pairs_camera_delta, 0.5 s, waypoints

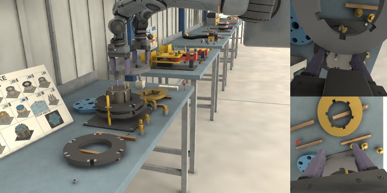R -22 -184 1514, 2 96 28, 89 12 -45, 64. L -118 -122 1339, 5 93 35, 89 12 -43, 64. Base. Camera 523, -3 -95 -32

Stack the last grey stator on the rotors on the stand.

R: position x=-4 y=+0 z=-8 rotation rx=-1.3 ry=-0.5 rz=+0.9 grip=-1 | L: position x=+5 y=-5 z=+8 rotation rx=+1.4 ry=+0.4 rz=-0.7 grip=-1 | base forward=-17 left=+89 turn_left=+5.9
